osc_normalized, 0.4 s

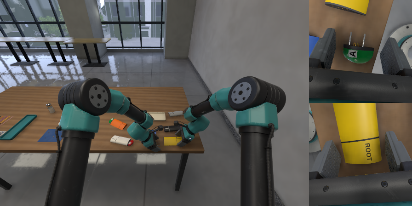R 594 -193 21, 4 54 -84, 100 -4 2, 70. L 566 -43 24, 10 -58 -81, -100 -5 -8, 71. Camera 57 -5 716, 80 -4 -59, -5 -100 0

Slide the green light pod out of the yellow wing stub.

[-0.001, -0.004, 0.065, 0.000, 0.000, 0.000, -0.51, 0.000, 0.000, 0.063, 0.000, 0.000, 0.000, -0.57]
